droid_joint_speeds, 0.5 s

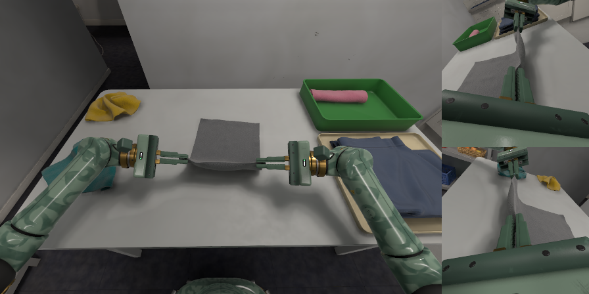R joints 16 30 -10 113 120 -79 107, 445 -110 106, 16 96 -25, 86 -1 52, 5. L joints 26 39 -24 106 129 -72 98, 459 104 106, 7 -97 -25, -85 7 -53, 4. Torso joints 235. Base. Head 0 52. Camera 187 0 511, 61 0 -79, 0 -100 0

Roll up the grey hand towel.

[0.03, -0.17, 0.12, -0.07, 0.06, -0.08, -0.64, 0.94, -0.09, -0.17, 0.22, 0.01, -0.04, -0.06, -0.57, 1.00, 0.000, 0.000, 0.000, 0.000, 0.00, 0.00]
